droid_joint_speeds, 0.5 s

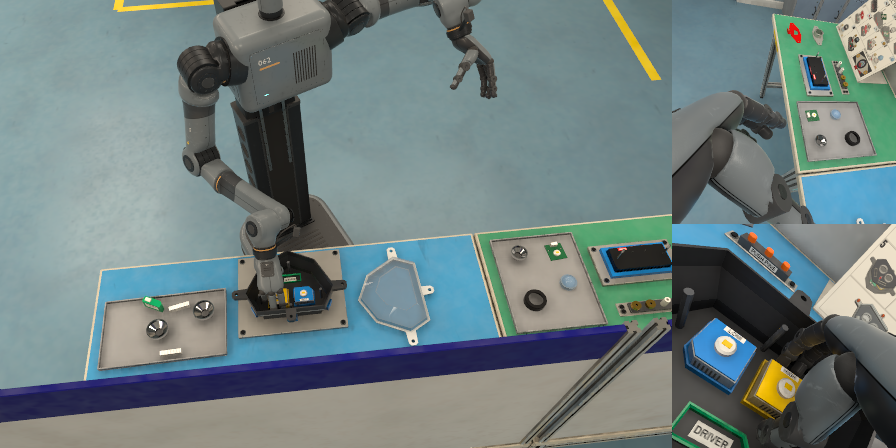R joints -2 16 -15 105 -10 -71 44, 533 -274 900, 0 1 -100, 92 -40 0, 57, tips 16 10 123, 27 83 124, 6 85 125, -13 40 66. L joints -24 77 53 123 -102 86 -70, 451 371 1288, 56 -50 -66, -29 -87 41, 96, tips 17 13 122, 29 -106 123, 6 -107 125, -18 -107 121. Torso joints 784. Base. Camera 1273 -472 2322, -50 26 -82, 49 87 -2

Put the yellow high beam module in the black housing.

[0.05, 0.04, 0.03, 0.19, 0.07, -0.23, -0.04, 0.40, 0.000, 0.002, 0.000, 0.000, 0.000, 0.000, 0.000, 0.000, 0.000, 0.000, 0.000, 0.000, 0.00, 0.00, 0.01, 0.00, 0.00, 0.00, 0.00, 0.00, 0.000, 0.000, 0.000, 0.000, 0.000, 0.000, 0.000, 0.000, 0.000, 0.000, 0.000, 0.000, -0.001, 0.000, 0.000, 0.000]
